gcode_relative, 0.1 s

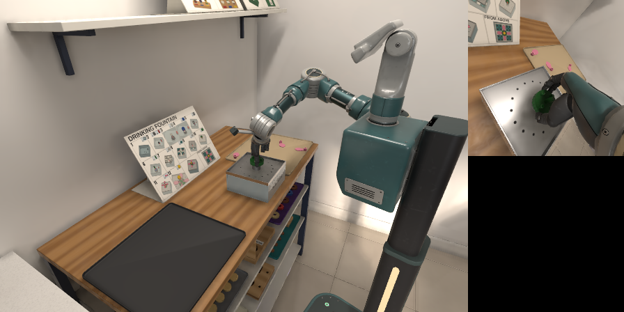R 481 21 1009, 0 1 -100, 67 -74 0, 51, tips 15 14 124, 26 79 125, 7 81 126, -10 43 56, -22 42 51. Base. Camera -127 785 1565, 61 -63 -48, -73 -68 -3

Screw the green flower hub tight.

G91 G1 X0.0 Y0.0 Z0.0 A0.0 B0.0 C0.0 S52.3
